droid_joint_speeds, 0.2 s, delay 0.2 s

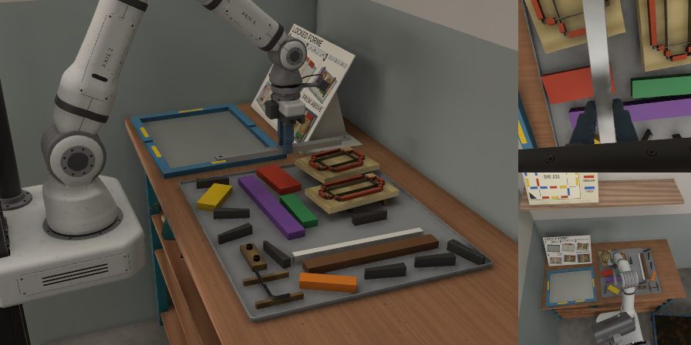R joints -1 20 111 0 49 3, 536 8 122, -1 0 -100, -4 -100 0, 20. Torso joints 447. Base. Camera -35 -1199 692, 35 83 -43, 92 -39 -1

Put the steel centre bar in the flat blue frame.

[-0.50, -0.02, -0.03, 0.00, 0.06, 0.50, 0.91, 0.000, 0.000, 0.000, 0.00]
